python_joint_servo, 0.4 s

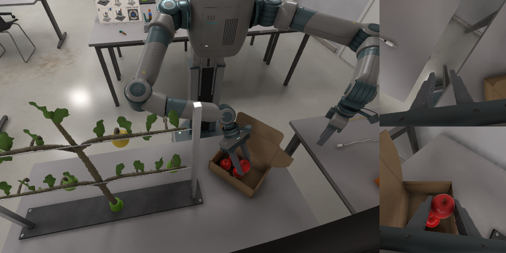R joints 69 25 -92 102 -141 60 56, 672 14 128, 50 32 -81, 54 -84 0, 50. L joints 86 54 -95 97 86 -81 -95, 619 369 198, 0 0 -100, 67 -74 0, 36. Torso joints 780. Camera 1071 -287 887, -66 10 -75, 14 99 1
right.servo_j([1.203, 0.436, -1.609, 1.788, -2.464, 1.051, 0.982])
right.gripper.move(0.050)
left.servo_j([1.496, 0.948, -1.662, 1.685, 1.502, -1.420, -1.664])
left.gripper.move(0.036)
torso.move(0.780)

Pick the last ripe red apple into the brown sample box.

right.servo_j([1.218, 0.365, -1.625, 1.691, -2.413, 0.980, 0.887])
right.gripper.move(0.045)
left.servo_j([1.497, 0.948, -1.662, 1.687, 1.503, -1.421, -1.663])
